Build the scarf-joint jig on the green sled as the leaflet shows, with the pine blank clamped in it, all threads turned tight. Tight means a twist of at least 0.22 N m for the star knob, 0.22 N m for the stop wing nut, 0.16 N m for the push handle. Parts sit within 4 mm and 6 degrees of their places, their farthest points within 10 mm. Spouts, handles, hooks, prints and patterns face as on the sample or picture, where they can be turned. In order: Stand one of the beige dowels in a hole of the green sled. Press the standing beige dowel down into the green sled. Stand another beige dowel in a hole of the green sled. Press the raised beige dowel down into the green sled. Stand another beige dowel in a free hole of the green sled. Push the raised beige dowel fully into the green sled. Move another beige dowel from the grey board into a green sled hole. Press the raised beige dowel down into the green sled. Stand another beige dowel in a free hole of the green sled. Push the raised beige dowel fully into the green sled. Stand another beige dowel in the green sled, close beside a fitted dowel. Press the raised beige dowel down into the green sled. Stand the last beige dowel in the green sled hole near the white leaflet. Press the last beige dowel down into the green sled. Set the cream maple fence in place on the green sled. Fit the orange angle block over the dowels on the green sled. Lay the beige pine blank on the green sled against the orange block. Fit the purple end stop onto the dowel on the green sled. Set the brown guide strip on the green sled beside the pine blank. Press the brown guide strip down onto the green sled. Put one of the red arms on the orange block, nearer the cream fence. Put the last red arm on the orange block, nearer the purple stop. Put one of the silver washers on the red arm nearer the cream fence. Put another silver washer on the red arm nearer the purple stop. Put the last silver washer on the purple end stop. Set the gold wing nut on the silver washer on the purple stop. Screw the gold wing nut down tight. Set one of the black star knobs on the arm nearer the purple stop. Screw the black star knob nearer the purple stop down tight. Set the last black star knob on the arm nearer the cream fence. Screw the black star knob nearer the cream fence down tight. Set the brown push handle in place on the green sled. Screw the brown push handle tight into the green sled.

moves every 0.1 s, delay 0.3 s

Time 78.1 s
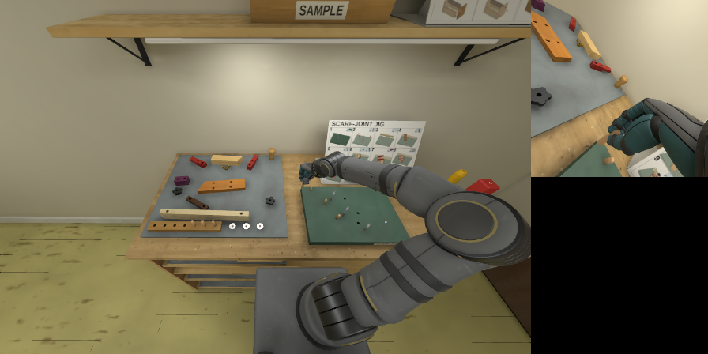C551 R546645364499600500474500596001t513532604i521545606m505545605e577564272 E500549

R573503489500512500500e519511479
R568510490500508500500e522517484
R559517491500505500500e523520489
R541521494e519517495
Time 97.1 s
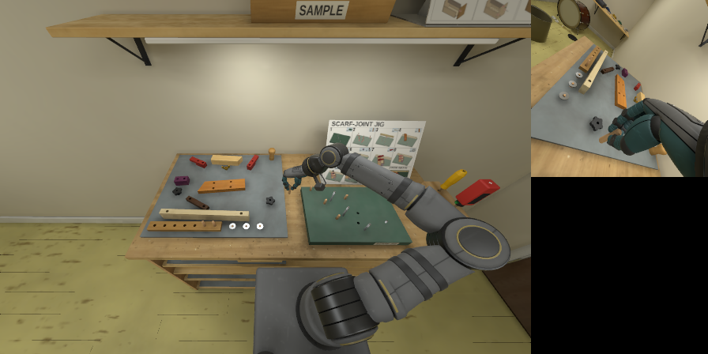C551 R529636348499600500409499541001t513532604i521546605m506545605e599591276 E500549

R569500478500504500500t502508498i498494498
R569500477499503500500
R569500477499503500500
R568500477499503499500
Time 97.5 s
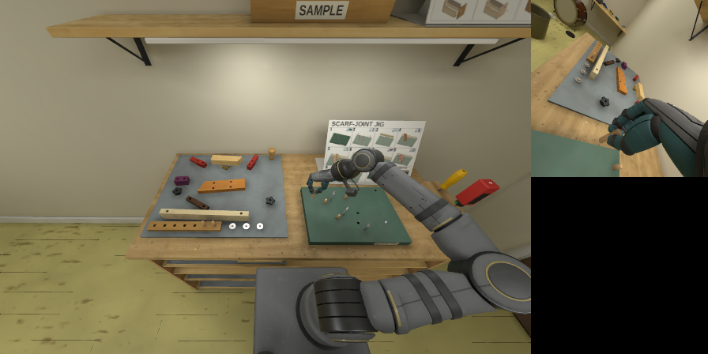C551 R551636343500600500411500545001t513532604i521546605m506545605e604596261 E500549

R567504477499503499500
R565511477e500516477
R558523480e500518480
R545536484500501500500e501522486
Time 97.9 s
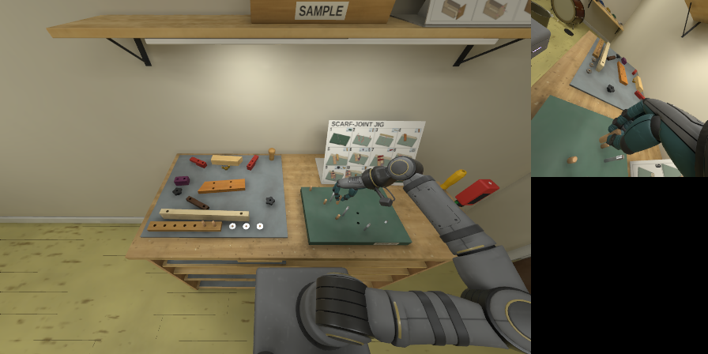C551 R573637336499600500413499549001t514532604i521546605m506545605e605602249 E500549

R530541490e501521491
R515537495
R506526499
R502514500
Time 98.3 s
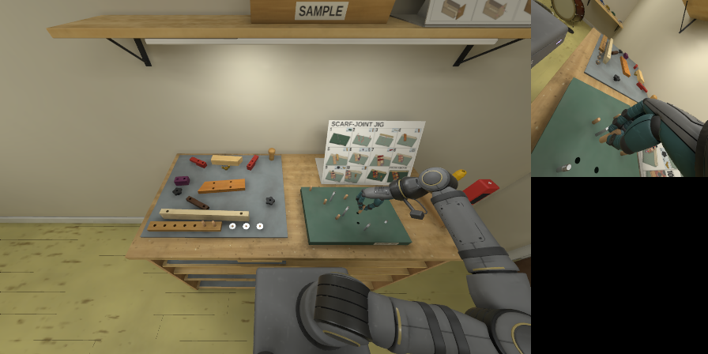C551 R592642329500600500414500550001t514532604i521546605m505545605e605607242 E500549

hold
hold
hold
hold
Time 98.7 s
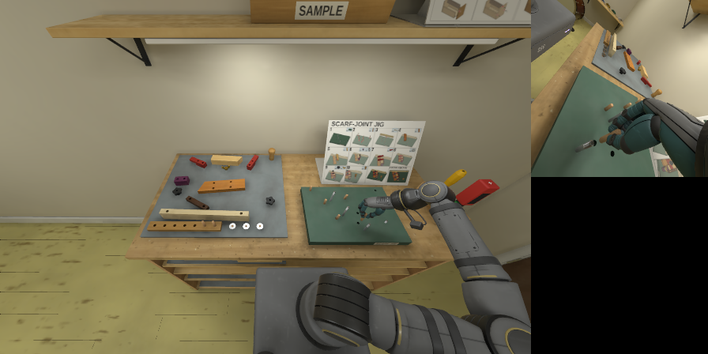C551 R596652327499600500414499551001t514532604i521546605m505544605e605611241 E500549

hold
R499500501
hold
R498501502
hold
Rt500509497m500497499
hold
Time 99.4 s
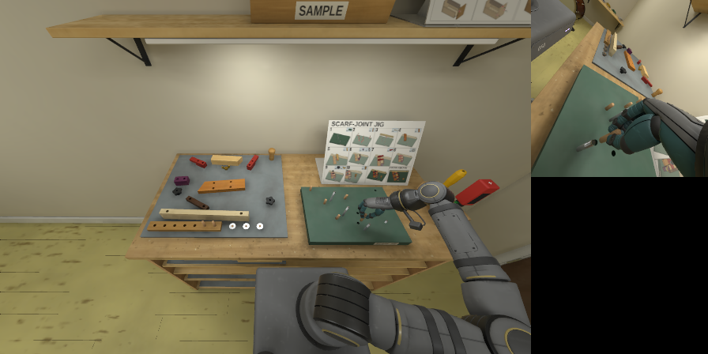C551 R596652327500600500414500551001t514532604i521546605m505544605e605612240 E500549

hold
hold
hold
hold
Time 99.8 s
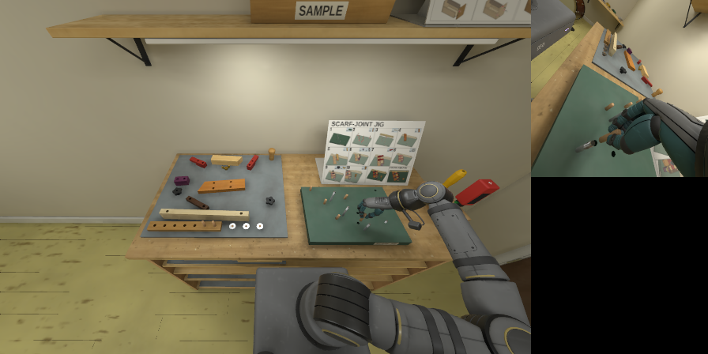C551 R596653328500600500414500551001t514532604i521546605m506545605e605612241 E500549

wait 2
R501503500502500501500
R501507499505500501500
R501511499
R500512500
R499510501
R500508501
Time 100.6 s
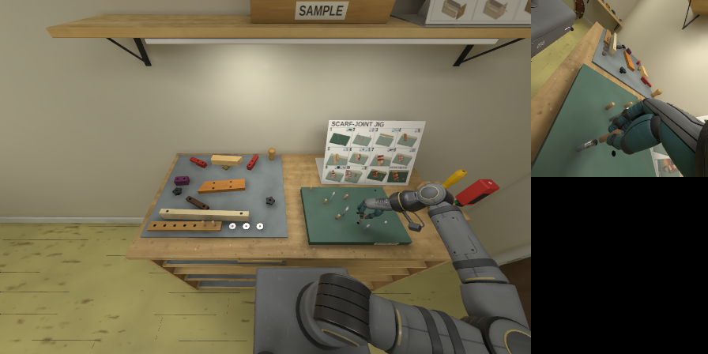C551 R596654328499600503414498551001t514532604i521546605m506545605e605613240 E500549

R500506500
R500505500
R500505501
R500505501
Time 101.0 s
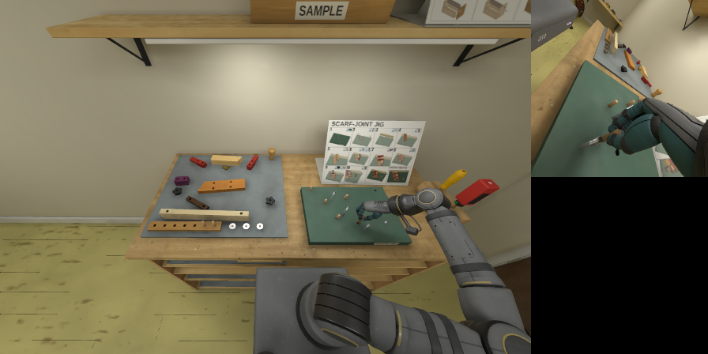C551 R596657328499600505414497551001t514532604i521546605m506545605e605615239 E500549

hold
R500503501
hold
hold
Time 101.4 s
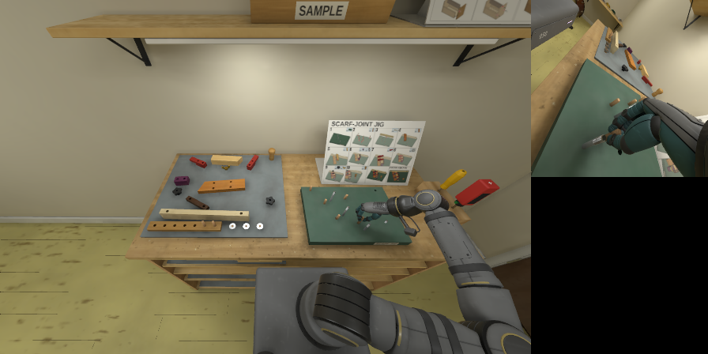C551 R596659328499600505414497551001t514532604i521546605m506545605e605615239 E500549

hold
R500501501t500504499i499497499m500499500
Rt501500500i500500501m500500501
R500499501t500499500i500501500m500501500
R500497501t500498500i500502500m500502500
R500489500t500498500i500502499m500503499
R500481500t500497500i500503500m500503500
R499476501498503497500t500495500i500507499m500509499
R498476502495507494500t499496500i499505500m500507500
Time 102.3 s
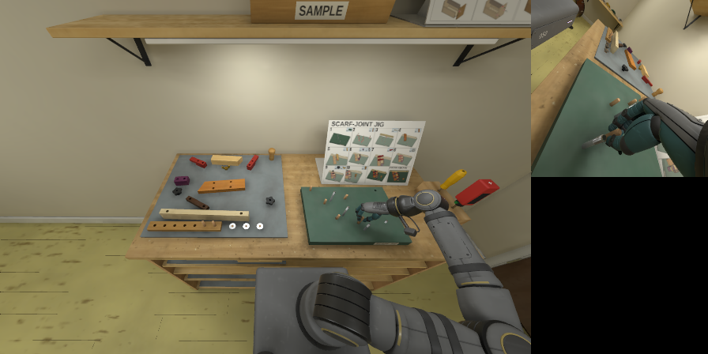C551 R596659328499600505414497551005t514530605i521548606m506546606e605615238 E500549

R497481503492511490500m500505500e498474504
R497487503489513488500m500501500
R497491504488515487500
R496494506487515487500
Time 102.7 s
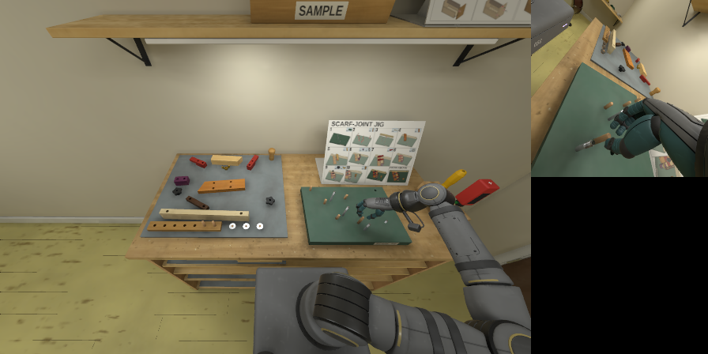C551 R596652328502600502416501554016t513525605i521554605m506554605e605611239 E500549

R495497506489513489500
R496500506492510492500
R497501504495506496500
hold
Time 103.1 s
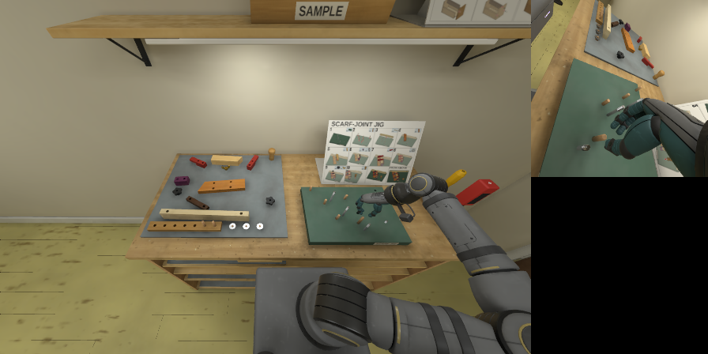C551 R595649328515598487427520565017t513525605i520554606m506554605e604601241 E500549

hold
hold
hold
Rt500506500i500494500m500495500
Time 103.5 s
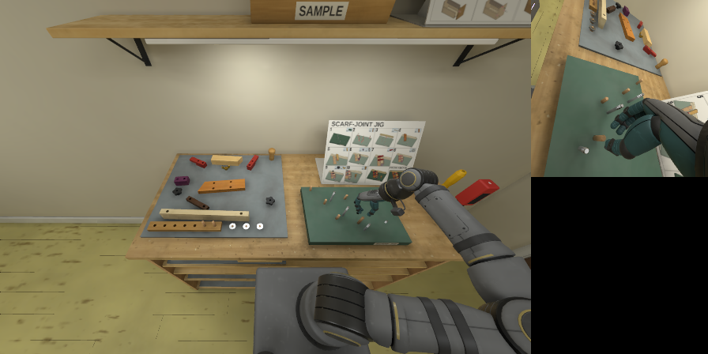C551 R594649329519596480433527569017t513525605i520554606m506554605e603596244 E500549

hold
Ri500493500
Rt500505500i500493499m500495500
Rt500505500i500493499m500495500
Rt500505500m500495500
Rt500505500m500495500
